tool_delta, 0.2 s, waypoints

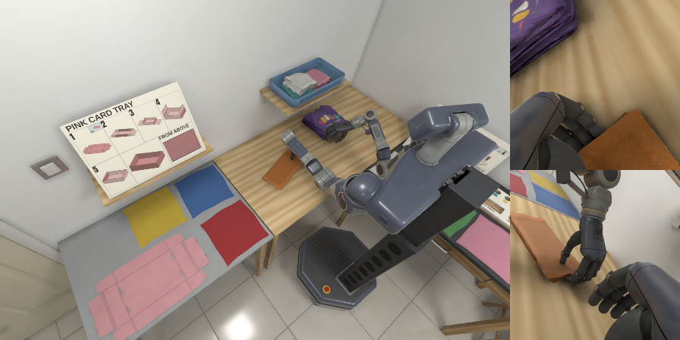R 479 1115 1020, -34 93 -11, -94 -34 -1, 46, tips 15 16 124, 21 77 125, 4 77 125, -13 78 122, -28 80 109. L 268 1207 969, -7 99 -10, -67 -12 -73, 40, tips 15 -20 124, 21 -75 125, 4 -74 125, -13 -73 122, -27 -76 110. Base. Camera 1225, 2 81 58, 100 -2 0

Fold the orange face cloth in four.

R500500500500500500501t500500500i500500500m500500500r500499500l500500500 L500503503498500500493t500497500i500504500m500503500r500503500l500504500 B500500500
